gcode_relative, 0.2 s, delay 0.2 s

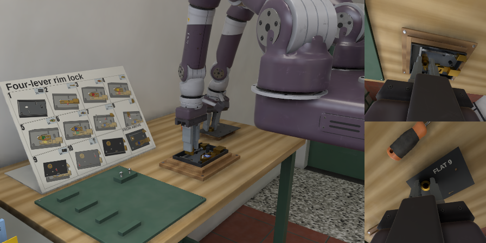R 516 -274 30, 21 -10 -97, -43 -90 0, 26. L 415 -13 53, -1 0 -100, 0 -100 0, 19. Base. Camera -158 789 424, 58 -76 -29, -79 -61 1

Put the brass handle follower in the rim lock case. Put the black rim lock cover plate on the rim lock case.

T1 G91 G1 X0.0 Y0.0 Z0.0 A0.0 B0.0 C0.0 S0.0
T2 G91 G1 X0.3 Y0.8 Z-3.3 A0.0 B0.0 C0.0 S0.0
